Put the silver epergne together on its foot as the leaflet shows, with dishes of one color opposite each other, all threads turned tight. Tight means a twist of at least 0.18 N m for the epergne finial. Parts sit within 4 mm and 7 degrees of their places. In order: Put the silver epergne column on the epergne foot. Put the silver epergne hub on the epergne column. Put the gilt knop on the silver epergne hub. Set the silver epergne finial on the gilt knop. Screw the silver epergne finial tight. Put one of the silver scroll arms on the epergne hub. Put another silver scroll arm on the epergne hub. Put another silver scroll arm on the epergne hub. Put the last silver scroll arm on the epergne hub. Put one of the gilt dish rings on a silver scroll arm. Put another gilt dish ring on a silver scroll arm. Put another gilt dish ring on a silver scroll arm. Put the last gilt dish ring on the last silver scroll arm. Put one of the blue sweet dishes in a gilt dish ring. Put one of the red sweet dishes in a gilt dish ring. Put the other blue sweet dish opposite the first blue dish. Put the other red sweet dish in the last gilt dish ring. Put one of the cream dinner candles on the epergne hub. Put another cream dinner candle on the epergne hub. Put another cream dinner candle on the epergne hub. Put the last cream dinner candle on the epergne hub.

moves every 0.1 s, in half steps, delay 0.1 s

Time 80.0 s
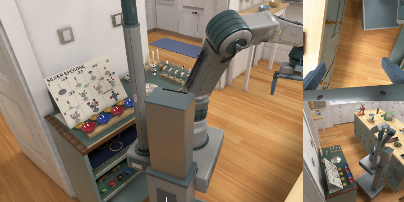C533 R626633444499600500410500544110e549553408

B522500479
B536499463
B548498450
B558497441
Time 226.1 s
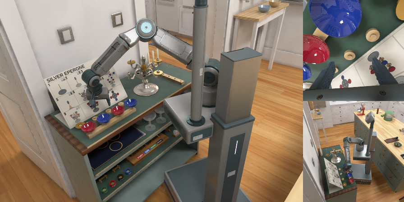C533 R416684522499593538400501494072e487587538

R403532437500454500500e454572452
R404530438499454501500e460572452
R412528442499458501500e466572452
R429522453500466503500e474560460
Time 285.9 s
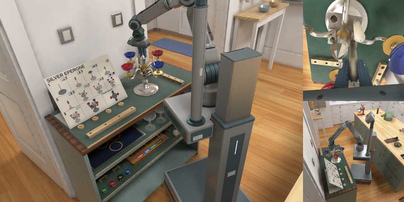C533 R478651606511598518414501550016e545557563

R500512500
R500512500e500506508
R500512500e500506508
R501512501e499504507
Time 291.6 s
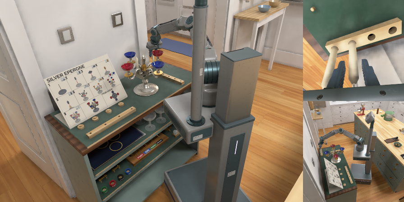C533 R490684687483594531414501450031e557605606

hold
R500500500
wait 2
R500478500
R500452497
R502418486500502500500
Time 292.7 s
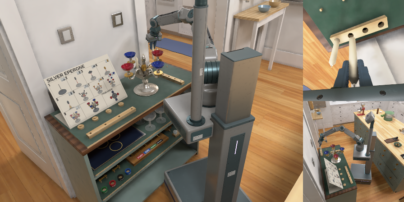C533 R491665681484594531412501452016e559591600

R510408427500512500500
R510408427499512499500
R510408427497512500500
R507408428499512501500
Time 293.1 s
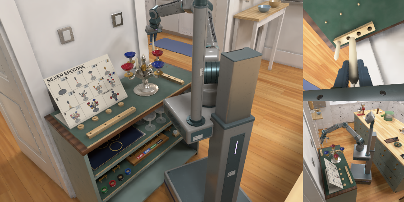C533 R493644665487593533408501461016e564571585

R509410426500512500500
R506416418500512500500e510442427
R504428411499514499500
R499444401499514499500
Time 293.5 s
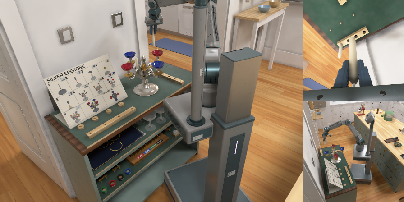C533 R494628651489593534405501469016e565561574

R496456393500514500500
R490474387500512500500
R490486384499512501500e490460406
R487496384497512500500e487468403
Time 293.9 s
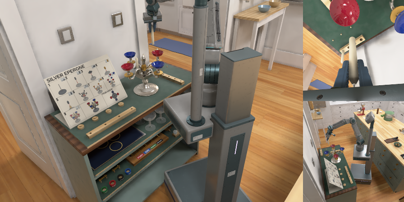C533 R493618630493593535402501478016e565551554

R487500384499512499500e478472395
R483504383500512500500e470478388
R480510386500514500500
R474528396499514499500
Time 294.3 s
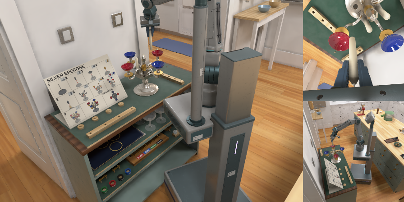C533 R490618606495593536401500486016e560545533

R464546409499514499500
R458570439499514501500e506508576
R456586468499512501500e496518622
R463596484e476524611
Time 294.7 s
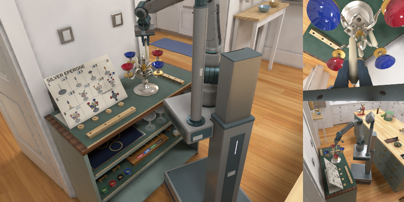C533 R483627588500593536400501497016e558544529

R474596492500504500500e467524579
R490580493e474520552
R497562497e480516539
R500536500
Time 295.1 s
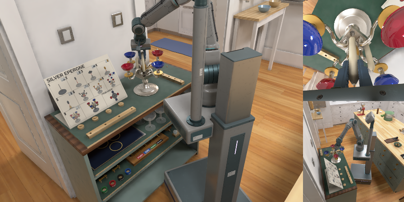C533 R477647586501593536400501500016e552550550

R500514500
hold
hold
hold
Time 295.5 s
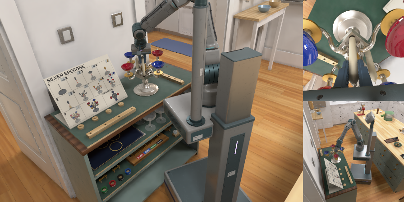C533 R477650586501593536400501500016e551550551

hold
R500500500
R500506500
R499510501
R499512501
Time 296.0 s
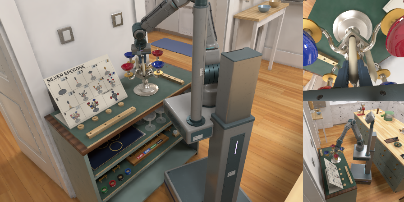C533 R477651586501593536400501500016e551550551

R500510500
R501512499
R500512500
R500512500
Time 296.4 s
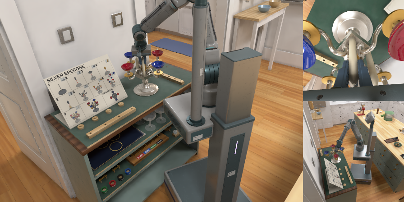C533 R477653586501593536400501500016e550551552

R500512500
R500514500
R500514500
R500514500
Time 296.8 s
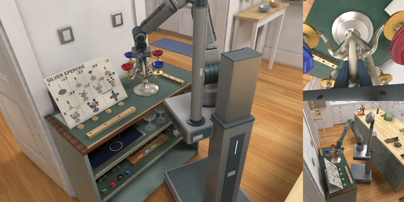C533 R477656586501593536400501500016e549552554

R500512500
hold
hold
R499500501500500500500
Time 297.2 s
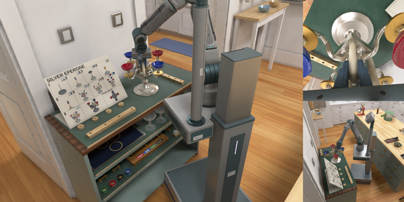C533 R477657586501593537400501500016e548552555

hold
hold
R500500500
R500500500500500500516
hold
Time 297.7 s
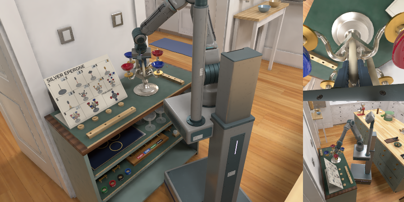C533 R477657586501593536400501500016e548552555

hold
hold
R500496500
R500482500
R501462501500500503500
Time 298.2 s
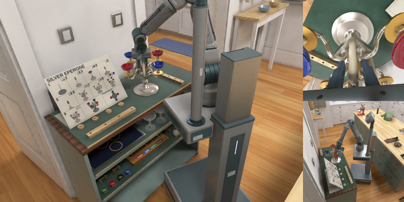C533 R477657586501593536400501500032e548552554

R503430508500498503500
R504410520500496500500
R510424551500494500500e530490482
R516454583500492500500
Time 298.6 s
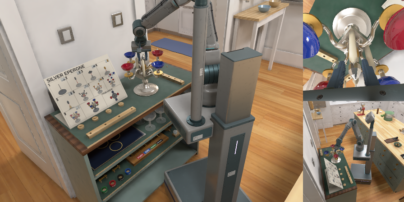C533 R478644588500593536400500499032e553549547

R521480607499488499500
R521490612499484499500
R520498611500484500500
R521500612501486501500e522528564
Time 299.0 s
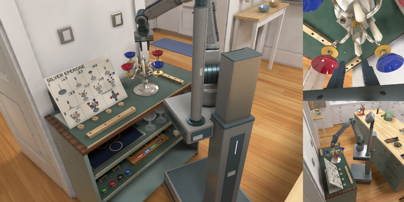C533 R481638606497594535400501491032e558550553

R521500612501486501500e521532569
R521500612500486500500e521536569
R521504610501486499500e517540567
R521510610501486499500
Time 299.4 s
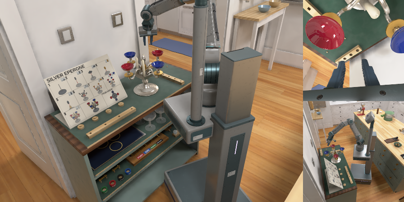C533 R486638629493594535402500480032e562557567

R519518608501486501500
R519526608501486501500
R519538603500486500500
R518548598500486500500e505566568
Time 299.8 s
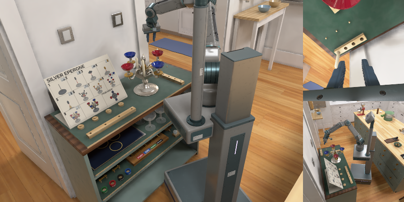C533 R490641651490594534404500471032e565567580

R518556596500488500500e505572565
R517560593501488501500
R515564590501486501500
R513566589503486500500
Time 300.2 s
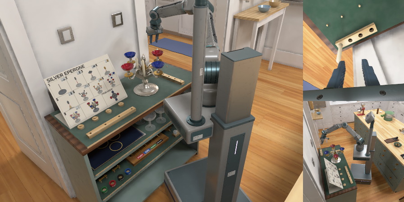C533 R494652671487594532408500462032e565581594

R516566589501486499500
R517562584500488500500
R512550569501490501500
R509536549501492501500
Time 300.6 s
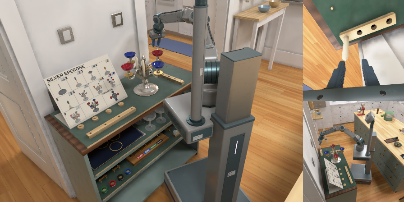C533 R497666689484594530412500453032e562598604

R504518525
hold
hold
hold
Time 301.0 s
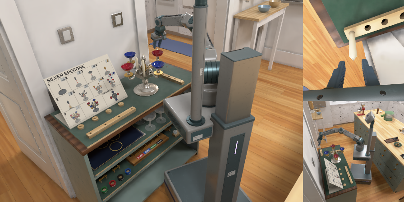C533 R499671696482594530414500449032e560605607

hold
R500514500
R500532500e504516507
R500548500e506524508
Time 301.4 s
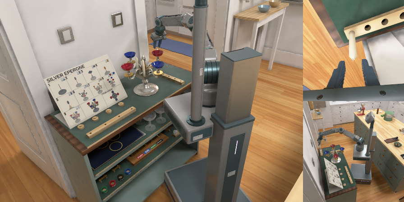C533 R499671696482594530414500450032e560605607

R500550500e506524508
R500548500
R500540500
R500526500
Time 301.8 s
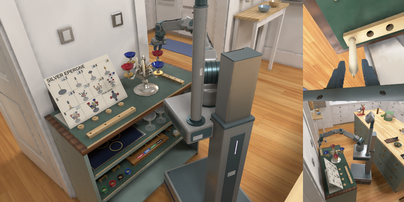C533 R499681696482594530414500450032e561610609

hold
hold
R499498499500500500468
hold
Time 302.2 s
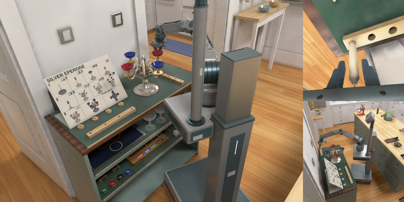C533 R499684696482594530414500450032e561611609

hold
hold
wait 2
R503478500
R500452497
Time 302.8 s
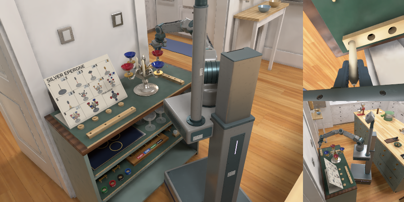C533 R498684695482594530414500450016e560611609

R494420486500496500500
R486406471500492500500
R478400453500486500500
R471406437500480500500e519440474
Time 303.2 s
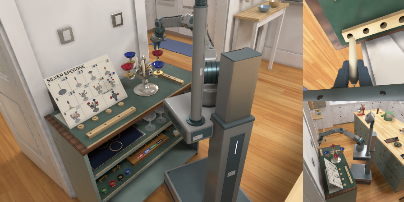C533 R497671693482594530415500447016e561603606

R468412429500478500500e520444472
R469414428499478499500e516446471
R468416423499478499500e513446468
R469422416500476500500
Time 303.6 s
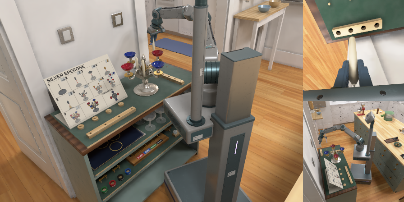C533 R491652679478594527423500436016e565591600

R471438408499476501500
R475448400499476501500
R476464390497476500500
R482478385499476499500e531458461
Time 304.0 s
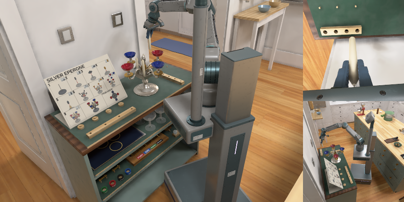C533 R485638661473593523435500424016e569580593

R486490383500476500500e535462462
R492498383500476500500e534464461
R497500383497478500500e532466459
R501500381497478500500e532470459
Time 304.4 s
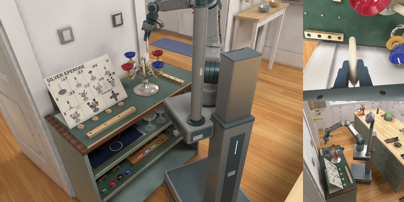C533 R482635638470594519449501414016e575571584

R508500382499478501500e537470458
R516500383500478500500e538472456
R520504385499478499500e540478460
R520512390499478499500
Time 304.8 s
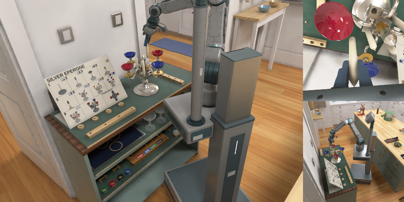C533 R483636614467594514462500407016e582565575

R518538416499482501500
R514562444499490501500
R505568474
R500558492499498499500
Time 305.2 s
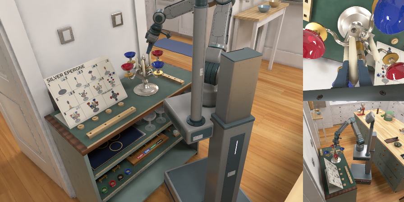C533 R486643596466594509474500404016e588562570

R499534499
R501512501
hold
hold
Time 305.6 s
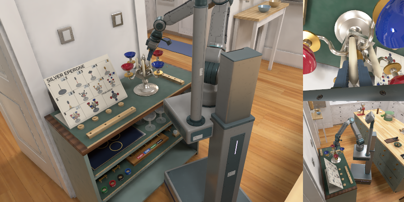C533 R486651595466594508474499403016e585563572

hold
R499504501501500501500
R499508501
R500512500
